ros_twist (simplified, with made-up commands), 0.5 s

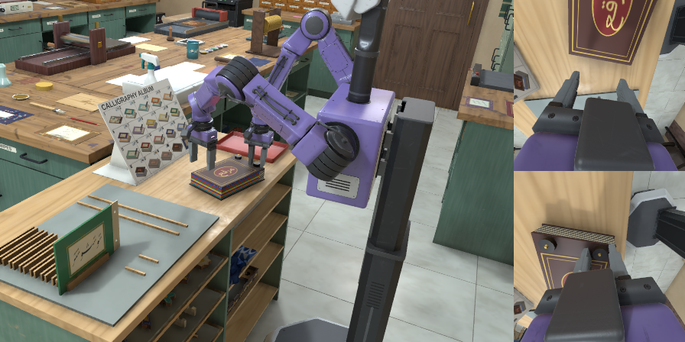R 396 -210 866, 0 1 -100, -100 -2 0, 35. L 519 -2 923, -2 -5 -100, -94 34 0, 71. Base. Camera -96 1331 1614, 27 -86 -44, -94 -34 8

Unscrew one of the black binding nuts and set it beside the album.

right_twist: {linear: {x: -0.001, y: 0.000, z: 0.000}, angular: {x: 0.00, y: 0.02, z: -2.15}}
right_gripper: {position: 0.035}
left_twist: {linear: {x: 0.000, y: 0.000, z: 0.000}, angular: {x: 0.00, y: 0.00, z: 0.00}}
left_gripper: {position: 0.071}
cmd_vel: {linear: {x: 0.000, y: 0.000}, angular: {z: 0.000}}
